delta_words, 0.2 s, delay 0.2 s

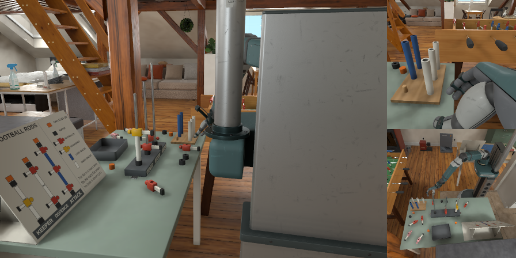R 25 425 1355, -58 76 27, 43 0 90, 44, tips 15 17 124, 21 76 125, 4 77 125. Base. Camera 504, 0 28 96, 100 0 0

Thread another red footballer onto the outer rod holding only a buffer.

R left 35 down 8 near 16 ccw 3 open 1t500499500i500502500m500500500 B500500500
